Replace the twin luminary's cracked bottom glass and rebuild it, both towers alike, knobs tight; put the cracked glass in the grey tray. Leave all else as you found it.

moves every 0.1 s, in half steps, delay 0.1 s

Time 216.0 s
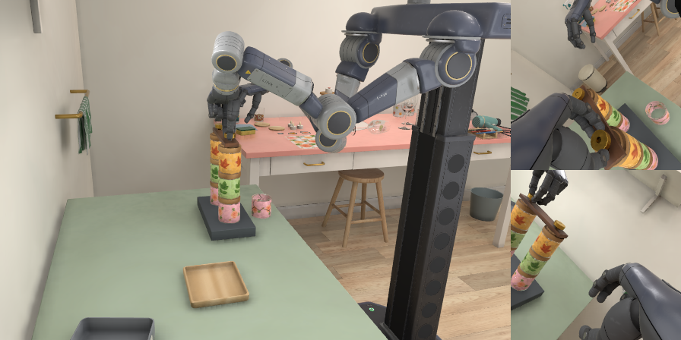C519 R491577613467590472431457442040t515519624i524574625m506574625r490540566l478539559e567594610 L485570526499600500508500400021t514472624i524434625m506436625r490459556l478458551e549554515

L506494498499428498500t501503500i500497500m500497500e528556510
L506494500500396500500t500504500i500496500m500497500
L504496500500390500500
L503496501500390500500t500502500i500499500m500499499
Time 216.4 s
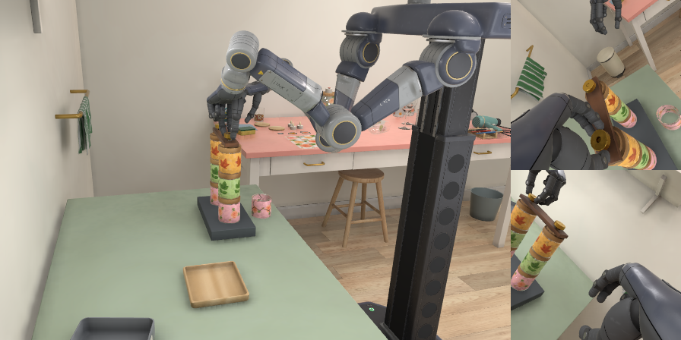C519 R491577612467590472431457442040t515519624i524574625m506574625r490540566l478539559e567594610 L486570526500600500549500413028t515475624i524430625m506431625r491460557l478459552e554564517

L502498499500390500500
L503498501500390500500m500499500r500501502l501500502
L503498501500390500500t500501500m500499501r499500504l500500502
L501498502500392500500m501499501r499501504l501501505
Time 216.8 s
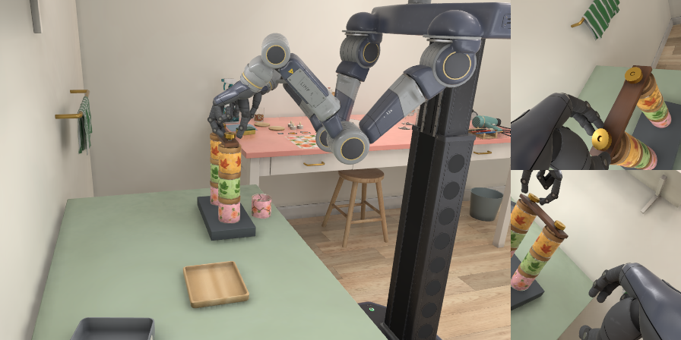C519 R491577612467590472431457442040t515519624i524574625m506574625r490540566l478539559e567594610 L486569526500600500598500478031t515476624i524429625m506430624r491460558l478459552e562574525

L501498502499392498500r499499505l500501503
L503500501499390498500l500500503
L502502499497390499500t501499500i500502500m500502500r500499504l500501503
L500504500499390498500t501496500i500505500m500505500
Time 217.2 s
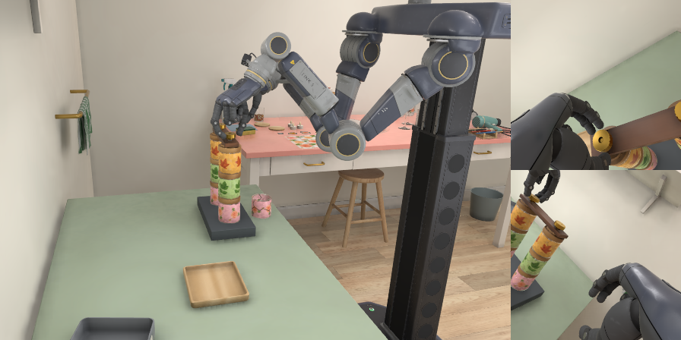C519 R491577613467590472431457442040t515519624i524574625m506574625r490540566l478539559e567594610 L486569526500600501582500557032t514477624i524429625m507429625r490460564l478460557e562574534

L502502499499390498500m500505500e466438553
L504500500497422499500t500500501i500505500m500505500
L503498501498468501500t501501500i500505500m500505500e490474524
Lt501497499i499502499m500501499r500500499
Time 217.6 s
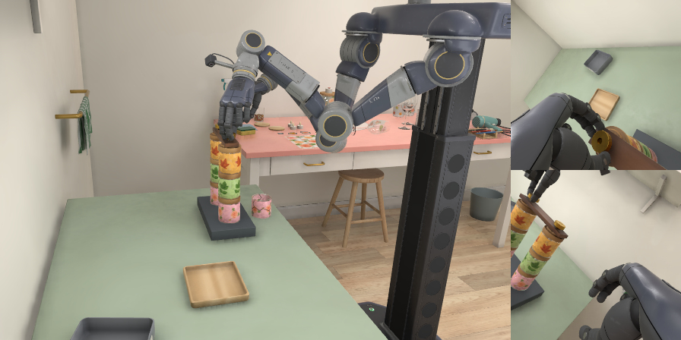C519 R491577613467590472431457442040t515519624i524574625m506574625r490540566l478539559e567594610 L486570526500600500522500597026t515475624i524434625m506435625r490460566l478461559e556563543

Lt501492498i499502499m500502498r500500497l501499498
Lt501490498i499502499m500502498
Li499504499m500504499r500500497l501499497
Li499505499r500500497
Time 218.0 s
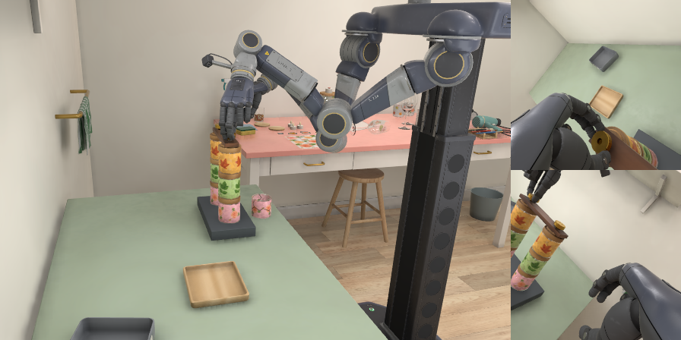C519 R491577613467590472431457442040t515519624i524574625m506574625r490540566l478539559e567593610 L486570526500600500520500598023t515474624i524435625m506436624r490459564l479461558e556562545

L503498501l500500498
Lr500500497l500500498
Lt500491498l500500498
Li500506498r500499497l500499498
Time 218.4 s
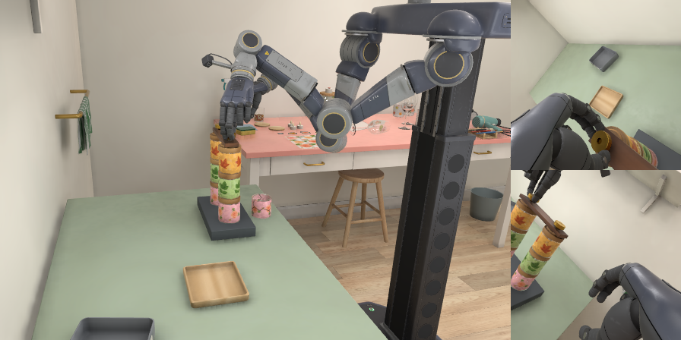C519 R491577612467590472431457442040t515519624i524574625m506574625r490540566l478539559e567593610 L485570526500600500520500598023t515474624i523435625m507436625r490460560l479460554e556562545

Lm499505498r500499497l500499498
L503500501500514500500t500491498l500499498e506508504
L502500499502554499500t500490498r500499498e523532503
L504500498502592499500t500489498l500499499
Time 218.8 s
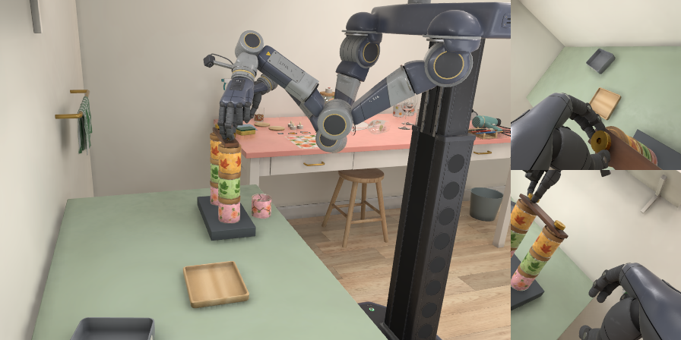C519 R491577612467590472431457442040t515519624i524574625m506574625r490540566l478539559e567593610 L485570526500600500529500596022t515473624i524436625m506436625r490459557l478459552e557563545

L504500500500606500500r500499499
L504500498500608500500r500499499
L504500498500608500500i498507498m501506498
L504500500501608502500
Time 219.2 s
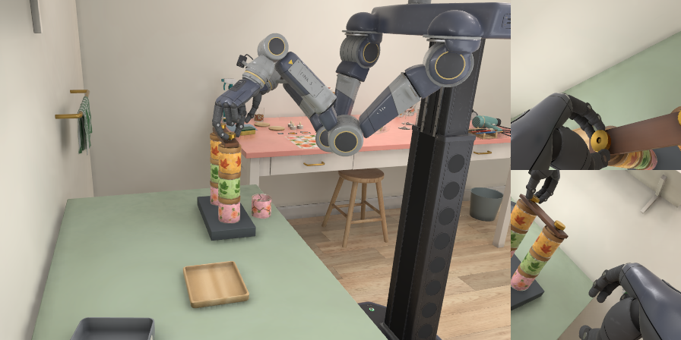C519 R491577613467590472431457442040t515519624i524574625m506574625r490540566l478539559e567594610 L485570526501600500589499546022t515472624i524435625m506436625r490457556l478458551e563573541

L504498500501608502500
L504498500502608499500
L504500500502608499500
L506498500502608499500
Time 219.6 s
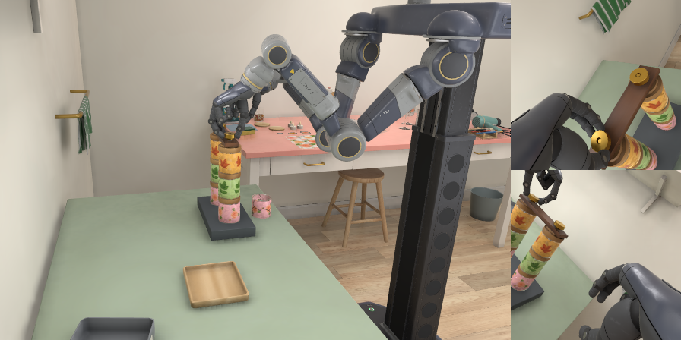C519 R491577612467590472431457442040t515519624i524574625m506574625r490540566l478539559e567594610 L485570526500600499594500467022t515472624i524435625m506435625r490457556l478458551e561573532

L506498500502610499500
L506498498502610499500
L506498498502608499500
L506498500502596499500t500494498i499504499m500504498e463424453
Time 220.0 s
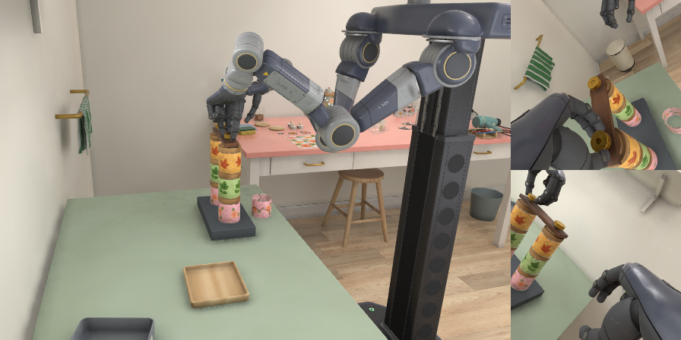C519 R491577613467590472431457442040t515519624i524574625m506574625r490540566l478539559e567594610 L485570527500600500540500408022t515473624i524435625m506435625r490457556l478458551e553563521

L506498498502562499500t500498500i500501500m500501500
L505498496500512500500t500501500i500499500m500499500e496486480
L506496498500452500500t500502500i500497500m500498500
L506496498499408498500t500503500i500496500m500497500
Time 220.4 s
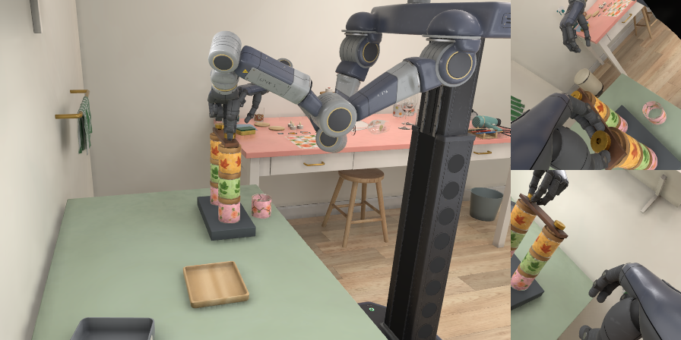C519 R491577613467590472431457442040t515519624i524574625m506574625r490540566l478539559e567593610 L485570527500600500512500401025t515474624i524434625m507434625r490457556l478458551e549554514

L504496498500392500500t500504500i500496500m500497500
L502496499500390500500i500498500
L503496501500390500500m500498500r500501502l500501501
L503496501500390500500r500501504l501502503
